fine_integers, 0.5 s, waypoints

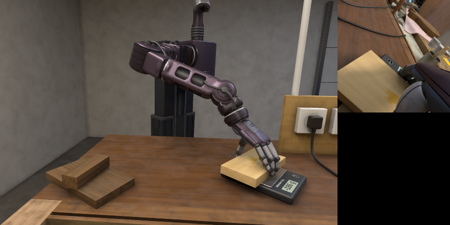R 535 -305 38, -2 5 -100, 100 8 -2, 81, tips 14 -7 104, 17 91 101, 3 90 105, -11 89 102, -24 87 86. Camera 763 -811 271, -74 65 -20, 66 75 2
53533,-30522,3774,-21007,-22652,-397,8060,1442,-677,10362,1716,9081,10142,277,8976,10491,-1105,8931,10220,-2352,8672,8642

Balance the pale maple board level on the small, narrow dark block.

53570,-30488,5544,-20995,-22625,-371,6912,1145,3407,10065,1719,7412,10441,391,6882,10494,-1003,7939,10418,-2359,8402,8825
